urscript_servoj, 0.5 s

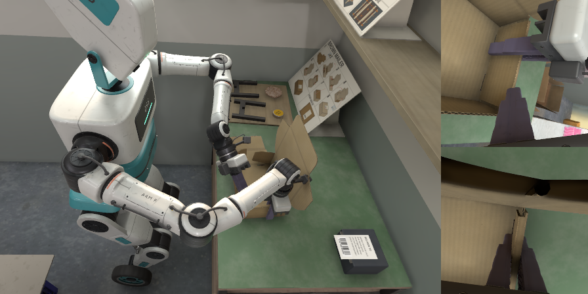R joints 82 23 -86 66 -97 87 -146, 571 -150 18, 0 1 -100, 16 -99 -1, 9. L joints 86 14 -100 104 -138 46 -27, 489 -155 91, 47 -61 -64, 44 -46 77, 0. Torso joints 305. Base. Camera 372 -629 897, 1 66 -75, 100 6 6
servoj([1.4259, 0.3999, -1.4991, 1.1515, -1.6910, 1.5236, -2.5511]) # right
rq_move(237) # right
servoj([1.5060, 0.2428, -1.7409, 1.8159, -2.4100, 0.8018, -0.4710]) # left
rq_move(255) # left
set_torso([0.305])
set_base([0.000, 0.000, 0.0000])

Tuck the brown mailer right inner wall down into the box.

servoj([1.4183, 0.3939, -1.5077, 1.1381, -1.6972, 1.5212, -2.5554]) # right
rq_move(239) # right
servoj([1.4655, 0.2409, -1.7560, 1.7910, -2.4402, 0.7821, -0.4618]) # left
set_torso([0.304])
set_base([0.000, 0.000, 0.0003])
